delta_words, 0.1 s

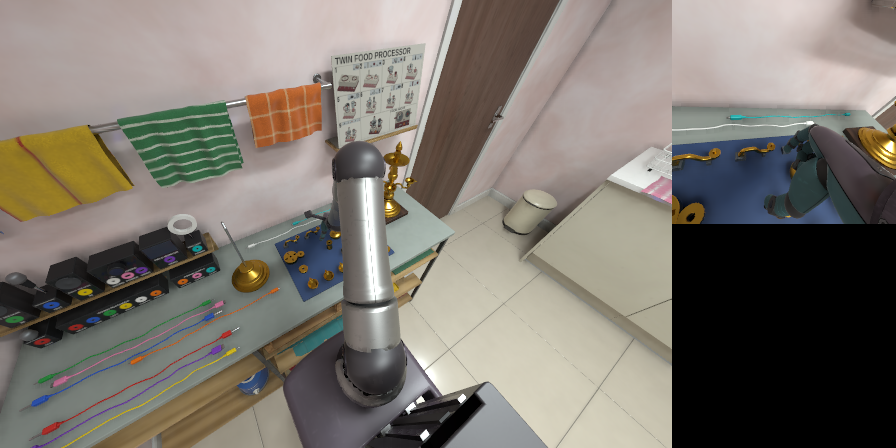R -59 748 643, -30 96 2, 7 0 100, 45, tips 15 6 124, 15 88 125, 6 43 74, -10 40 66, -21 39 60. Base. Camera 1655, 0 74 68, 100 0 0

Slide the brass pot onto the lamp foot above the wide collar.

R right 52 down 11 away 29 cw 7 tipright 1 open 1t500500500i500501500m500500499r500500500l500500500 B500500500
